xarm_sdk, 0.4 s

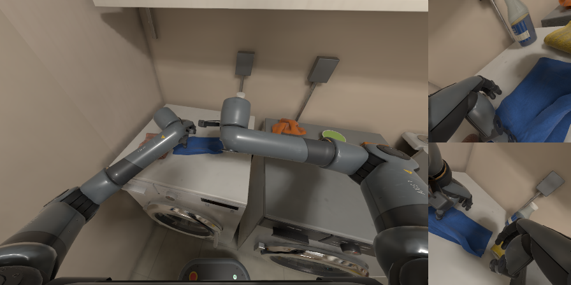R 541 -47 962, 0 0 -100, 100 -9 0, 32, tips 17 23 123, 26 71 125, 6 71 124, -15 70 121. L 647 125 867, 4 -1 -100, -97 24 -4, 86, tips 17 8 122, 28 -95 125, 6 -95 125, -17 -95 121. Base. Head 0 46. Camera 130 0 1366, 70 0 -72, 0 -100 0
right.set_servo_cartesian([541.0, -46.7, 961.6, -179.9, -0.2, 84.8])
right.set_gripper_position(281)
right.move_thumb(16.6, 22.5, 123.3)
right.move_index(25.7, 70.6, 124.5)
right.move_middle(5.6, 70.9, 124.3)
right.move_ring(-14.7, 70.4, 120.6)
left.set_servo_cartesian([646.7, 124.9, 867.1, -177.9, -0.1, -104.2])
left.set_gripper_position(763)
left.move_thumb(17.3, 7.6, 122.4)
left.move_index(28.0, -95.0, 124.8)
left.move_middle(5.6, -95.1, 124.5)
left.move_ring(-16.9, -95.0, 120.9)
base.move(0.0, 0.0, 0.0)
head.move(0.0, 45.9)

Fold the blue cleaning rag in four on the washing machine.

right.set_servo_cartesian([541.3, -46.5, 961.3, -179.9, -0.2, 84.8])
right.set_gripper_position(283)
right.move_thumb(16.5, 22.4, 123.3)
right.move_index(26.3, 71.3, 125.3)
right.move_ring(-14.8, 70.4, 120.6)
left.set_servo_cartesian([642.1, 126.7, 864.1, -177.7, -0.1, -104.2])
left.set_gripper_position(804)
left.move_thumb(17.2, 8.8, 123.5)
left.move_index(27.9, -98.3, 124.8)
left.move_middle(5.6, -98.5, 124.5)
left.move_ring(-16.9, -98.4, 120.9)
